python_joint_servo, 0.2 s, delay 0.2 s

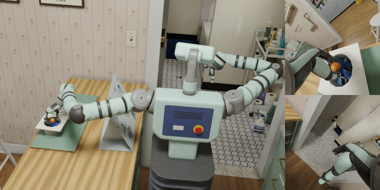R joints 101 77 -73 129 -133 95 -131, 445 -175 272, 0 0 -100, 100 0 0, 81, tips 13 -10 103, 18 89 104, 3 90 105. L joints -45 71 42 95 85 -114 142, 137 734 89, 1 0 -100, 56 -83 1, 30, tips 13 -18 105, 20 -61 105, 5 -61 105. Torso joints 273. Base. Camera -1337 172 1207, 85 3 -52, 7 -100 5
right.servo_j([1.761, 1.339, -1.275, 2.243, -2.325, 1.655, -2.283])
right.gripper.move(0.081)
right.move_thumb(0.013, -0.010, 0.103)
right.move_index(0.018, 0.089, 0.104)
right.move_middle(0.003, 0.090, 0.105)
left.servo_j([-0.791, 1.244, 0.738, 1.652, 1.483, -1.990, 2.481])
left.gripper.move(0.030)
left.move_thumb(0.013, -0.018, 0.105)
left.move_index(0.020, -0.061, 0.105)
left.move_middle(0.005, -0.061, 0.105)
torso.move(0.273)
base.move(0.000, 0.000, 0.000)

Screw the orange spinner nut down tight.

right.servo_j([1.769, 1.346, -1.270, 2.249, -2.318, 1.661, -2.286])
left.servo_j([-0.767, 1.477, 0.565, 1.429, 1.886, -2.151, 3.000])
torso.move(0.270)
